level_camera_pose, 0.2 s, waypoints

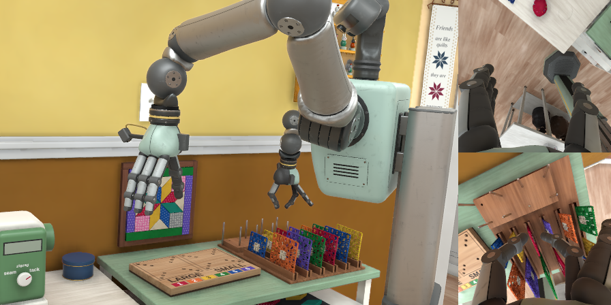R 228 454 1967, -2 98 18, 96 -3 29, 20, tips 0 -20 145, 23 102 129, 0 18 146, -23 101 131. L -117 252 1071, 0 100 0, 41 0 91, 126, tips 0 76 145, 23 -74 147, 0 -74 147, -23 -74 147. Base. Camera 635, 1 14 99, 100 -8 0
R557613742498598518596497529020t500500500i500500500m500500500r500500500 L471563518500600500541500591126t500500500i500500500m500500500r500500500 B500500500

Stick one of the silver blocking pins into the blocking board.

R561617750496598518589495545020t500501499i500499500r500502499
